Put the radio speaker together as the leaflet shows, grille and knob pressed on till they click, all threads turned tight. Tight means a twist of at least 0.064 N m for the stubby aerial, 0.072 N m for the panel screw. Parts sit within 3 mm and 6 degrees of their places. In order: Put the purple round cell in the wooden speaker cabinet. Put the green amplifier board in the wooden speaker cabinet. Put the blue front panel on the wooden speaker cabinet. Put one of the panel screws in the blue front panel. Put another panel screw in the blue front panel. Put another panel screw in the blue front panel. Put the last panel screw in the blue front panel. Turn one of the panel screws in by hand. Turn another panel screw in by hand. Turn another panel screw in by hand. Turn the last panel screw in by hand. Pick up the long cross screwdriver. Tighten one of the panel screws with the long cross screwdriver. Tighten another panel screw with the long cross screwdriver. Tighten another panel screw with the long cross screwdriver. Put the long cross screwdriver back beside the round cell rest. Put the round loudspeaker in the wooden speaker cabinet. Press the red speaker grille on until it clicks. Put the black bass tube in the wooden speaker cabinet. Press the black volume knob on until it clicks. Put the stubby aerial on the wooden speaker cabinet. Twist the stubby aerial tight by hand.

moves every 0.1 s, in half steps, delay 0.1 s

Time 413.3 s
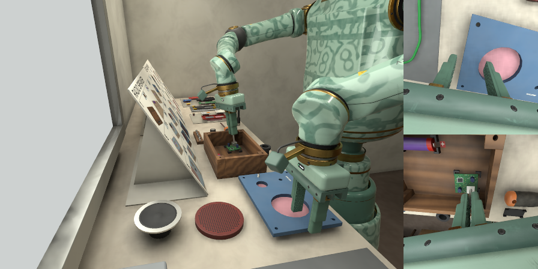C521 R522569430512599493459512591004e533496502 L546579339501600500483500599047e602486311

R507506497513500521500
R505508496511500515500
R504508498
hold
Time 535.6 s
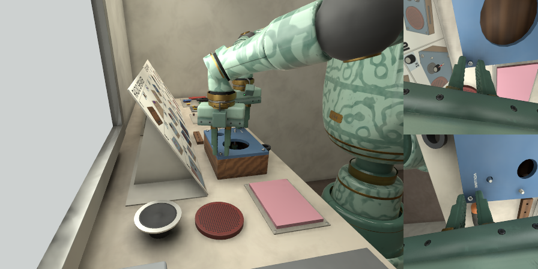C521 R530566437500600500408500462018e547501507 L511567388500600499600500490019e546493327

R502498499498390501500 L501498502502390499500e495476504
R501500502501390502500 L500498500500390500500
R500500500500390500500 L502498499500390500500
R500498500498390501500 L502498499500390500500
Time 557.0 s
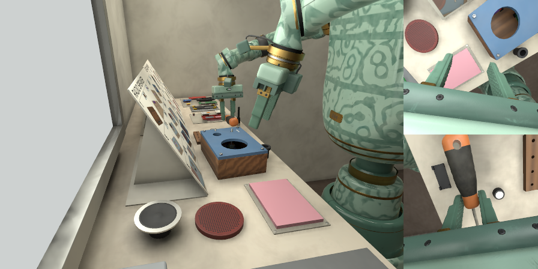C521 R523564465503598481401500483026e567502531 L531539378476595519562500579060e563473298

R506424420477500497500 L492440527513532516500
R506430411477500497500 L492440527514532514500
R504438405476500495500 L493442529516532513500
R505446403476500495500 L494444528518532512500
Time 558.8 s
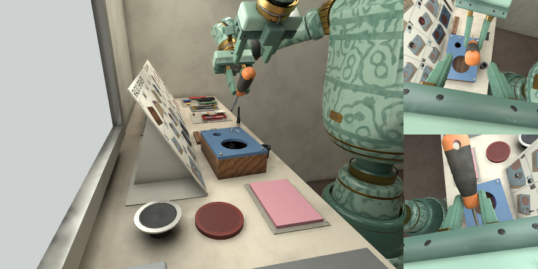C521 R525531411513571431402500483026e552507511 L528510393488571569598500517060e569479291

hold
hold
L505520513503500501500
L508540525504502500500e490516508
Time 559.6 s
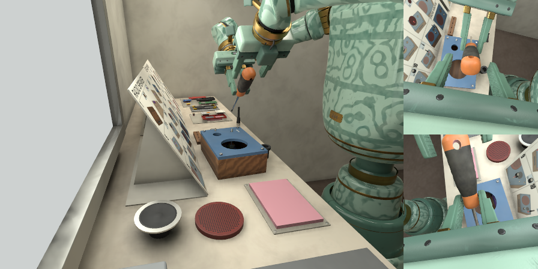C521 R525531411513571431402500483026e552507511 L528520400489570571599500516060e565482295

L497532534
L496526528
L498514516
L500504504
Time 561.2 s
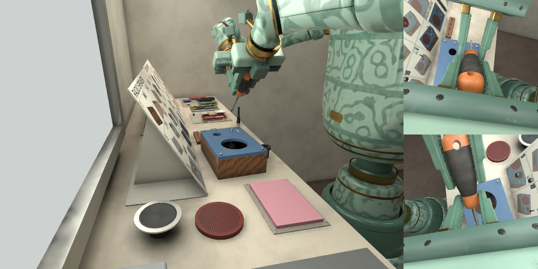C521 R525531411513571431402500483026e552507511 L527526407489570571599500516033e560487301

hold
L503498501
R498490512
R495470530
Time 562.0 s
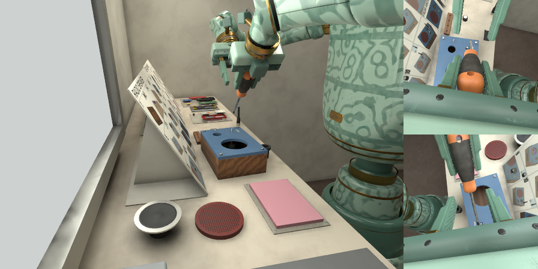C521 R523525421512570430401500483050e555503518 L528527407493574567599499511033e558485303

R484530591 L519494488472526501500
R485534590 L522492486473526503500
R485534589 L524492486473528503500
R484532582 L524490486473528503500
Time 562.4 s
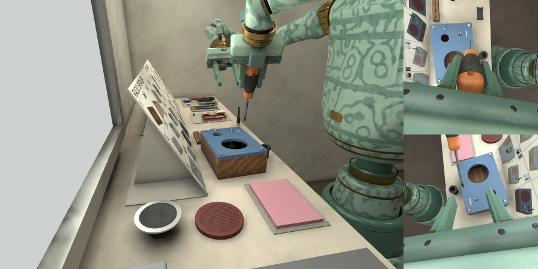C521 R519531443512570430401500483050e567503530 L532526404506588548599500488033e553476310

R486528571 L524490484472526505500
R491522558 L524492484473526507500
R496514536 L522492485473526509500
R498506516 L520494485473526509500
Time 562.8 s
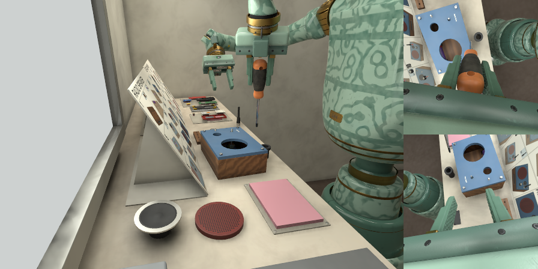C521 R517537457512570430402500483050e571503534 L537524401509595530596500471033e551469314

L516496487474526511500
L512500488475528513500
L509506490479526511500
L506512493482520509500
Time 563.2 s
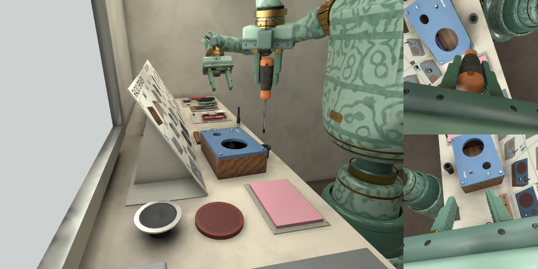C521 R516538459512570430402500483050e572503534 L540524398505599509588500452033e549462321

L502512495488512507500
L499506498495506504500
hold
hold
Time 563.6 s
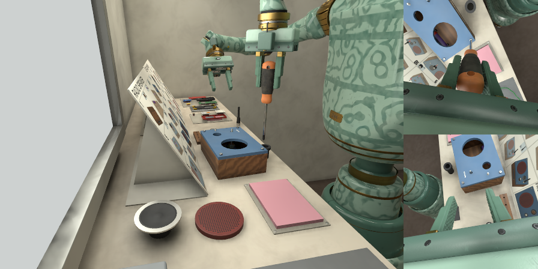C521 R516538459512570430402500483050e572503534 L540526396500600500582500443033e548461325

hold
hold
hold
R500498500
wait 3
L500514496500510500500
L499530492500518500500
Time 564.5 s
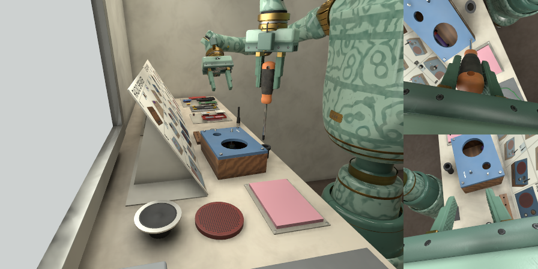C521 R516537459512570430402500483050e572503534 L540527396500600500580500440033e548462325

R499498498 L500530494500514500500
L501522497
L502516499
L502522499
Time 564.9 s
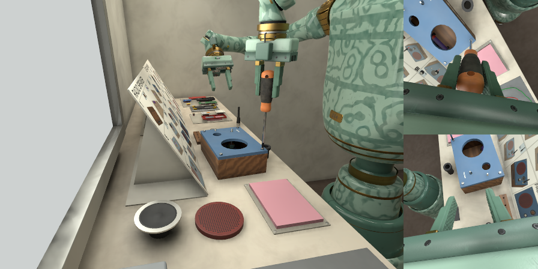C521 R516537459512570430402500483050e572503534 L540531395500600500576500435033e547466324

hold
hold
hold
hold
L499510498
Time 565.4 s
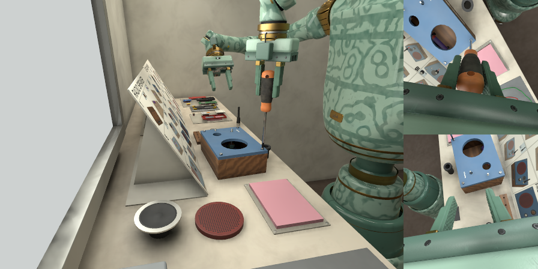C521 R516537459512570430402500483050e572503534 L540531396500600500576500435033e547466324

L499500498
L501496497
L501492497
hold
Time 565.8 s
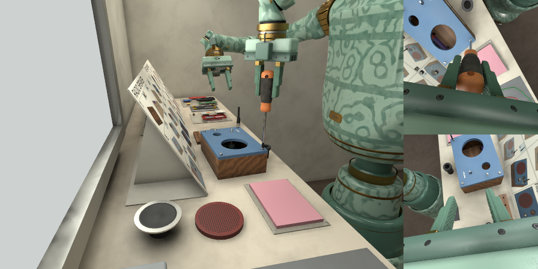C521 R516537459512570430401500483050e572503534 L540531395500600500576500435033e547466324

hold
hold
R502500499 L500500500
L500504500
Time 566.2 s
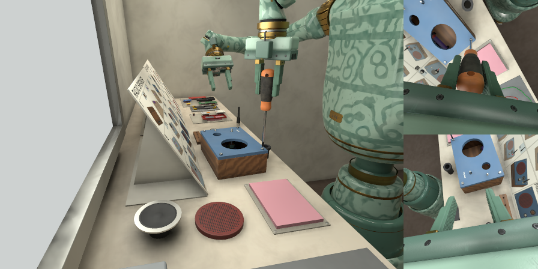C521 R516537459512570430402500483050e572503534 L540530395500600500576500436033e547465324

L500508500
L500508500
hold
L502502499
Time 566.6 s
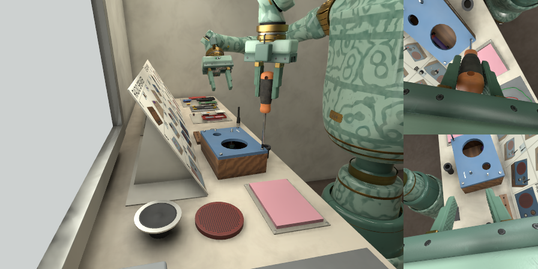C521 R516537459512570430401500483050e572503534 L540532395500600500576500436033e547466324

hold
hold
L500504500
L500506500500506500500
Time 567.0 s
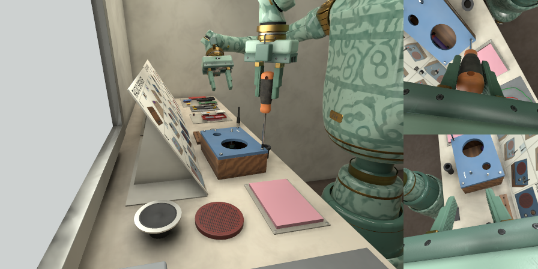C521 R516537459512570430401500483050e572503534 L540532395500600500576500436033e547466324

L502506499500540500500
L502506499500574500500
L500506500500592500500
L500506500500596500500
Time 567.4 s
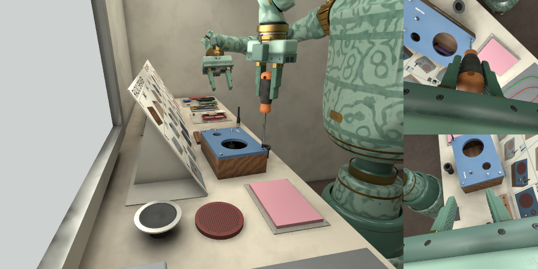C521 R516537459512570430401500483050e572503534 L540532395500600500548500413033e547469323

L502506499501596502500
L502506499501588502500
L500506500500546500500
L500504500500500500500
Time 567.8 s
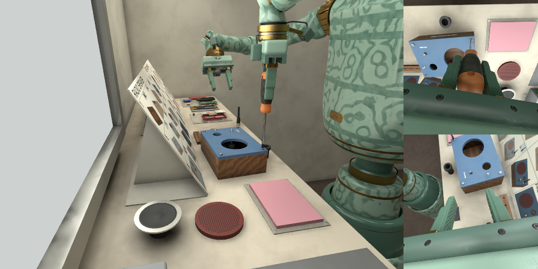C521 R516537459512570430402500483050e572503534 L540532395500600500489500401033e546475323

L500490500501482502500
L497474499501478502500
L493470499500474500500
L490476498500468500500
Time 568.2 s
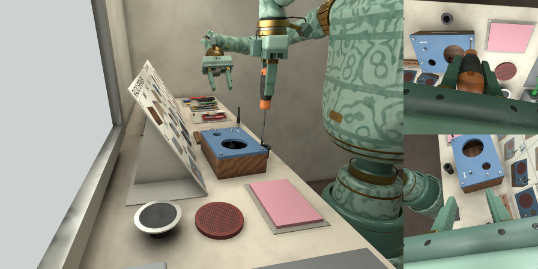C521 R516537459512570430402500483050e572503534 L539529395500600500502500400033e547473323

L483480496500464500500
L478484494500462500500
L474486494500464500500
L471486493500464500500
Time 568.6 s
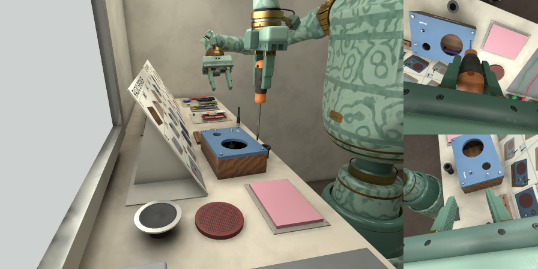C521 R516537459512570430401500483050e572503534 L535525394500600500529500404033e547467323

L468488491500464500500
L466490492501464502500
L465492493501464502500
L464494491500464500500
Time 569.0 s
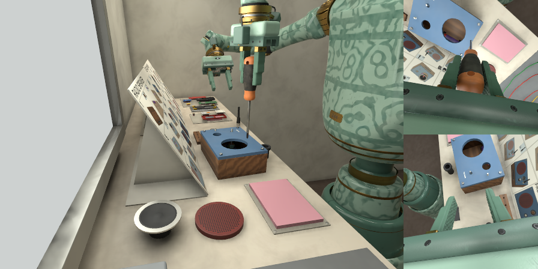C521 R516537459512570430401500483050e572503534 L527523392500600500557500418033e548464323

L464496491500464500500
L464496491501462502500
L466498490501462502500
L468498491500464500500
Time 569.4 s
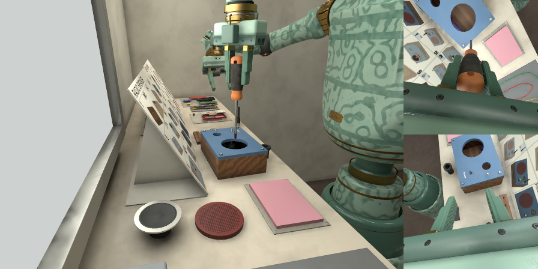C521 R516537459512570430401500483050e572503534 L520522391500600500575500434033e548462324

L471502493500464500500
L474504495500464500500
L481504495500464500500
L485508495501464502500
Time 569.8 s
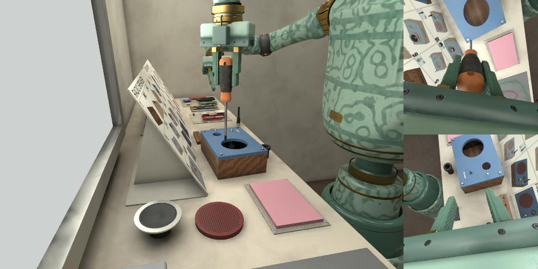C521 R516537459512570430401500483050e572503534 L513523389500600500590500457033e548461326

L490512498501468502500
L495514498500474500500
L499508498500486500500
L500502500
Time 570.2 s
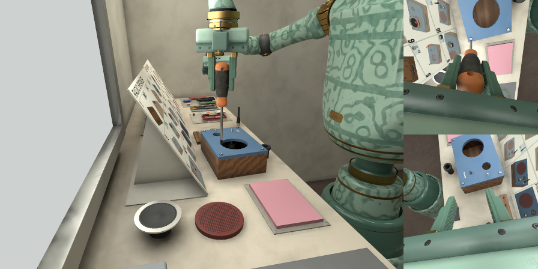C521 R516537459512570430401500483050e572503534 L511526389500600500598500478033e547461326

hold
L503498501500500500500
hold
L502500499
L501512497500498500500
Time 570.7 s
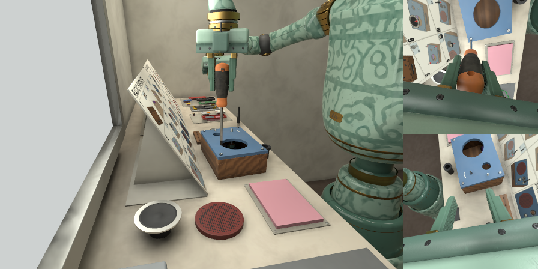C521 R516537459512570430402500483050e572503534 L511526389500600500598500479033e547461326

L498524496
L498524496
L501520497
L502514499
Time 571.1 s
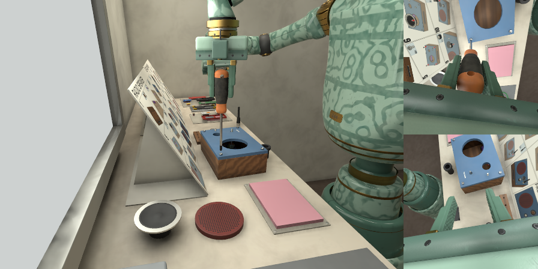C521 R516537459512570430401500483050e572503534 L511530388500600500598500480033e547464326

L500512500500506500500
L500506500500538500500
L500506500500576500500
L500506500500594500500
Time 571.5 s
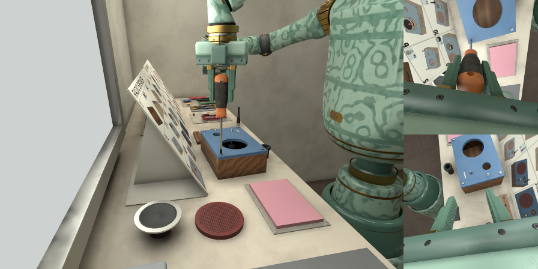C521 R516537459512570430402500483050e572503534 L511532388500600500595500468033e546466326

L502506499500596500500
L502506499500598500500
L502506499500590500500
L500506500500546500500
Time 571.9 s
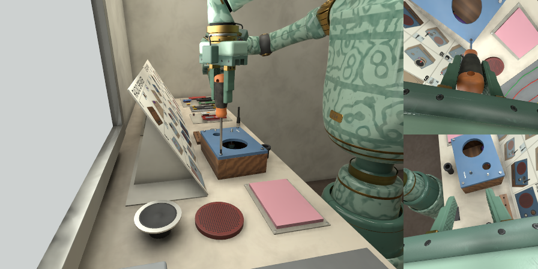C521 R516537459512570430401500483050e572503534 L511532389500600500553500415033e546473325

L500502500500500500500
L501488502500482500500
L500472506500478500500
L499464518501472502500
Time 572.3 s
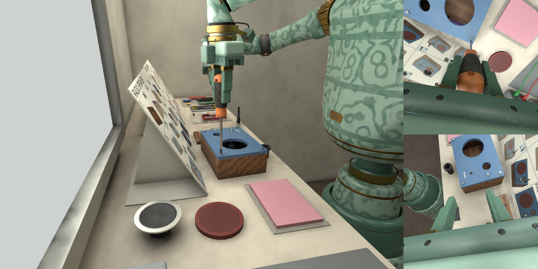C521 R516537459512570430401500483050e572503534 L511531389500600500542500409033e546473325

L494470528500466500500
L491478541500464500500
L488482550500464500500
L486486560501462502500
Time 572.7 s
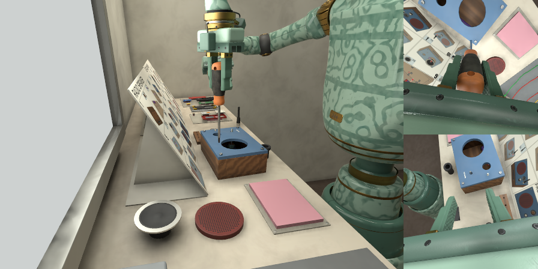C521 R516537459512570430401500483050e572503534 L510525394500600500562500422033e545467331

L486486564501462502500
L485490569500462500500
L484492571502464499500e495484582
L483494570501464502500
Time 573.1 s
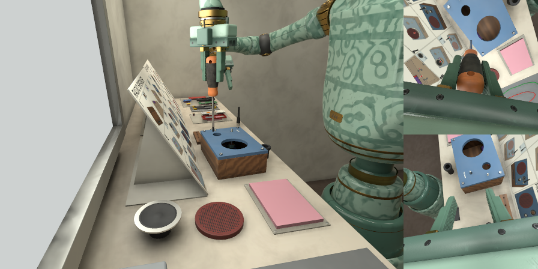C521 R516537459512570430401500483050e572504534 L506523410501600499584499446033e543463350

L483496568501462502500
L486498564501462502500
L487502557501464502500
L489506548501464502500
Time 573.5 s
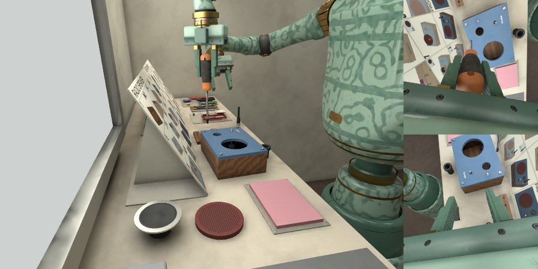C521 R516537459512570430401500483050e572504534 L502522425500600499596500471033e544463367

L492510538502464499500e507522549
L494514522502466499500e503524529
L496516512501472502500e500520515
L500510504501484502500
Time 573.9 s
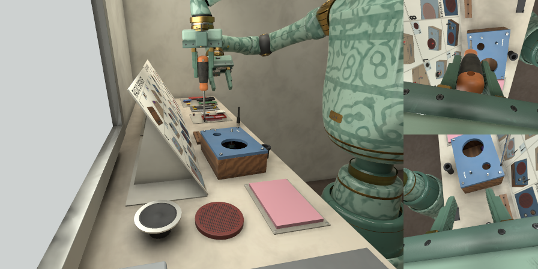C521 R516537459512570430402500483050e572503534 L501524432501600500600499495033e545467374

hold
L501498497500500500500
hold
L500502500
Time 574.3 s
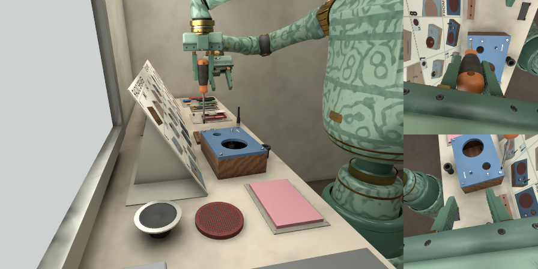C521 R516537459512570430402500483050e572504534 L501526432500600500600500502033e545468375

L501512497
L502524495500498500500
L502524495
L501518497
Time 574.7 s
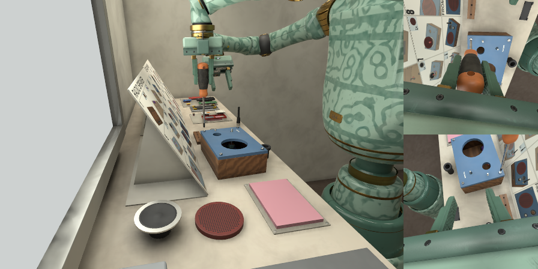C521 R516537459512570430401500483050e572504534 L501530432500600500600500503033e544469374

L500514500
L500512500500506500500
L502506499500540500500
L500506500500576500500
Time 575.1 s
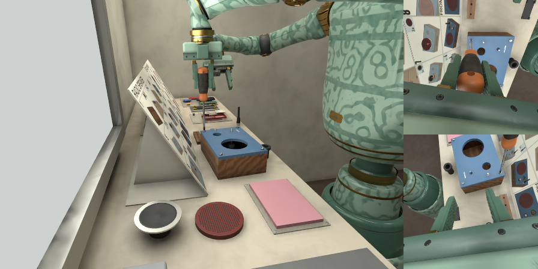C521 R516537459512570430402500483050e572504534 L501532432500600500600500497033e544472374

L500506500498592501500
L500506500498598501500
L500506500500600500500e499514498
L500506500500590500500
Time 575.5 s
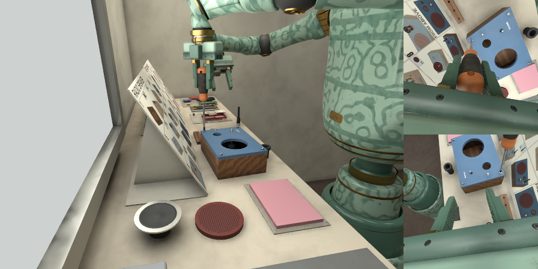C521 R516537459512570430402500483050e572503534 L501532432500600500570500429033e544476374

L500506500500546500500
L500502500501500502500
L507482501501486502500
L515460505500488500500
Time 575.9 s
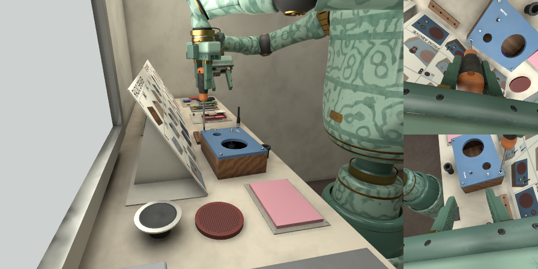C521 R516537459512570430402500483050e572503534 L501531432500600500560500420033e544475373

L541452511500488500500
L570462518500486500500
L585474521500484500500
L587486522499486498500
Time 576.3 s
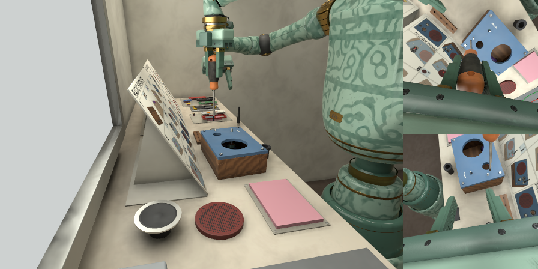C521 R516537459512570430402500483050e572503534 L511523435499600500567501426033e543470370

L580496521499486498500e505472496
L570504518499486498500e505476502
L551514514501488497500
L529522507500490500500
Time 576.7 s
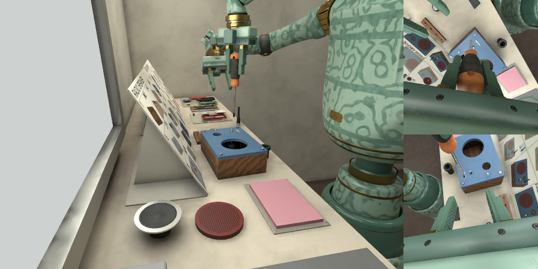C521 R516537459512570430402500483050e572503534 L527523439500600500575500433033e544464368

L512516504500494500500
hold
hold
hold
hold
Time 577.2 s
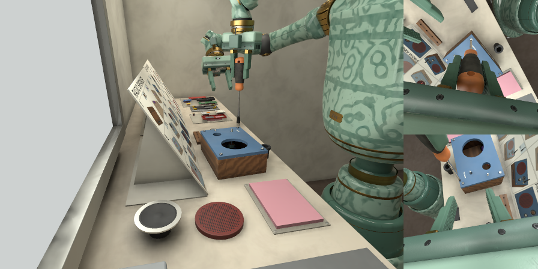C521 R516537459512570430401500483050e572503534 L530526440500600500577500436033e544464369

hold
L500498500
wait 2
L500512496500498500500
L499524492500496500500
L500524494
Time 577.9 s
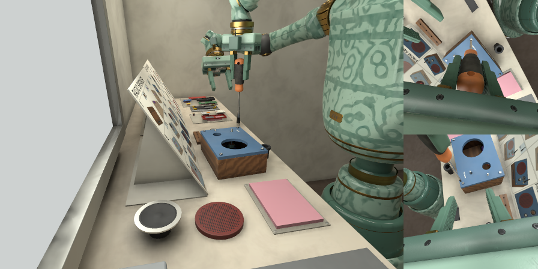C521 R516537459512570430401500483050e572503534 L530528439500600500577500437033e544465368

L501518497
L500514500
L500512500500506500500
L500508500500540500500
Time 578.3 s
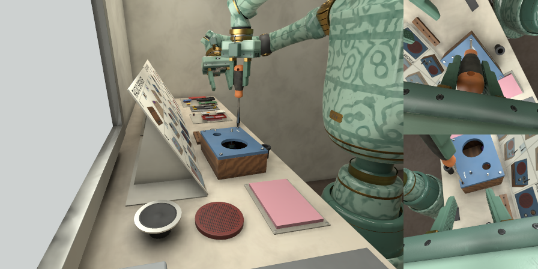C521 R516537459512570430401500483050e572503534 L529532439500600499578499437033e543468368

L502506499500576500500
L500506500500592500500
L500506500500596500500
L500506500500598500500
